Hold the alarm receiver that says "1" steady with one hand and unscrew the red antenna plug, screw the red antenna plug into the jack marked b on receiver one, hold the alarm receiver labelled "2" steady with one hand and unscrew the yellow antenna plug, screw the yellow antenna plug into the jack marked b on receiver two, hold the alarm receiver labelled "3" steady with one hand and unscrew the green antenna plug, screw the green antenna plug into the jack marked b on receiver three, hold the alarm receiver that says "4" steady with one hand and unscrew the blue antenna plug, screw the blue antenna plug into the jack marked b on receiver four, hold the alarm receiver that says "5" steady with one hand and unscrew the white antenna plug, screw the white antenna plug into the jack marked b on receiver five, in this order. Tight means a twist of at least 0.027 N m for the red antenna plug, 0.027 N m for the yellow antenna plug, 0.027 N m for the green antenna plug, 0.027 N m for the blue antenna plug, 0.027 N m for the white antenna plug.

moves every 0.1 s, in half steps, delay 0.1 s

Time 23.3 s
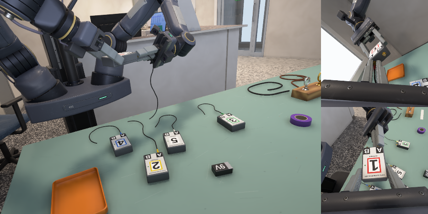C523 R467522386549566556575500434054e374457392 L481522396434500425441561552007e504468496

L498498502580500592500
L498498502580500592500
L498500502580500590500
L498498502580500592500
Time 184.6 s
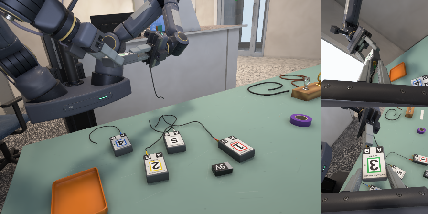C523 R467523386550566557575500434054e374457391 L475522402434500425450574545014e509474508

L498500500582498592500
L498500502580500592500
L498498502580500592500
L498498500580500590500
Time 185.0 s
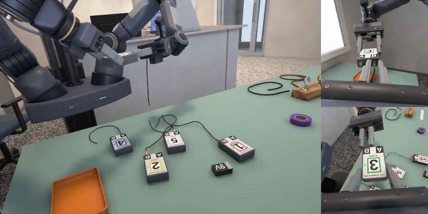C523 R467523386550566557575500434054e374457391 L475522402434501425425494566014e505469504

L496498500580498592500
L498498500580498592500
L498498502580498592500
L498500500580500592500
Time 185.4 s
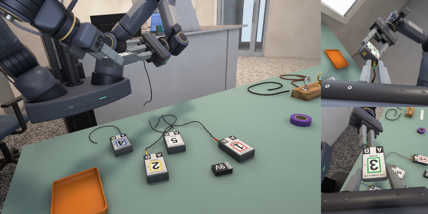C523 R467523386550566557575500434054e374457391 L475522402434501425456419538014e503466501

L496500500582500592500e496496490
L498498500578500590500
L498498502568498576500
L498498502552500558486
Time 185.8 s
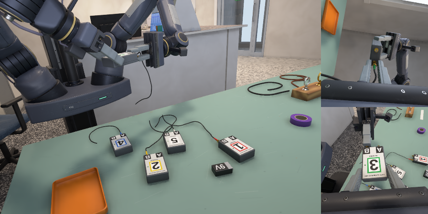C523 R467523386550566557575500434054e374457391 L475522402434500425518403483014e502465499

L498498502530500534500
hold
hold
hold
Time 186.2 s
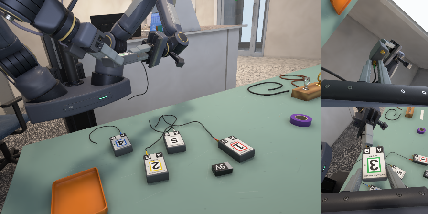C523 R467523386550566557575500434054e374457391 L475522402434501425537414466008e501464498

hold
hold
hold
L498498500466500462500
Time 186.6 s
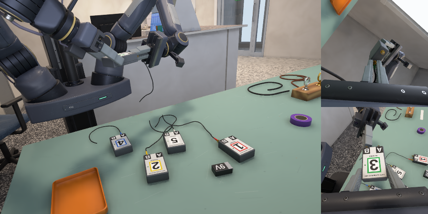C523 R467523386550566557575500434054e374457391 L475522402434501425537414466007e501464498

L498498500434500424500
L498498500420500410500
L498500502420500410500
L498500502420500410500
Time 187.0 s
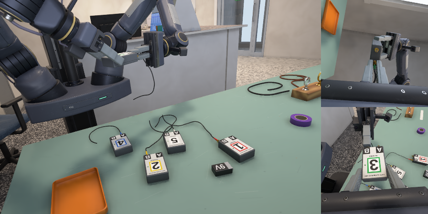C523 R467522386550566556575500434054e374457391 L475522401434501425488401510007e503466500

L498498502420502408500
L498498500418502406500e516516514
L496498500420502408500
L498498502418500408500
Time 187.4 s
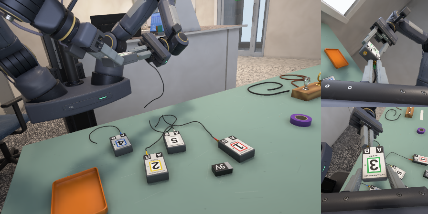C523 R467522386550566557575500434054e374457391 L475522401434501425435451557007e505469503

L496498502420500408500
L496498500420502408500
L496498500420502410500
L498498502420502408500e518528518
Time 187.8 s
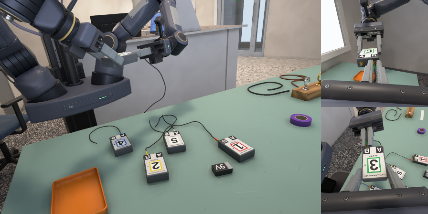C523 R467522386550566557575500434054e374457391 L475522401434501425430536562007e508472506

L498498502418502406500
L498498502418502406500
L496498500418502408500
L496498500418502408500
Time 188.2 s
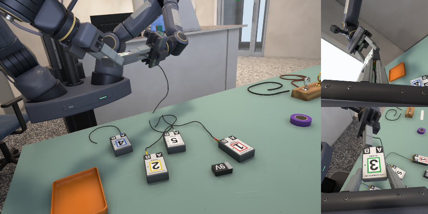C523 R467523386550566557575500434054e374457391 L475522402434501425478596520007e511478511

L496498502420502408500
L496498502418500406500
L496498502420500408500
L498498500420502408500
